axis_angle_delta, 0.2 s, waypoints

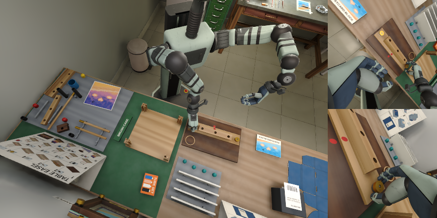R 464 -112 44, 0 0 -100, 97 -26 0, 33, tips 12 16 104, 20 62 105, 6 62 105, -8 34 53. L 474 141 244, -32 -91 -27, -39 -14 91, 20, tips 12 -23 105, 18 -55 105, 3 -55 105, -10 -56 102. Base. Camera 687 -414 962, -38 17 -91, 34 94 3

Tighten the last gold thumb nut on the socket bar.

right position: 0.1 0.0 0.0; rotation: 0.01 0.00 1.00 24.6; gripper: 2.5; thumb: 0.1 0.5 0.0; index: -0.1 -0.4 0.0; middle: 0.0 -0.5 0.0; ring: 0.0 0.0 0.3
left position: 0.0 0.0 0.0; gripper: 1.9; thumb: 0.0 0.0 0.0; index: 0.0 0.0 0.0; middle: 0.0 0.1 0.0; ring: 0.0 0.0 0.0
base: 0.0 0.0 0.0
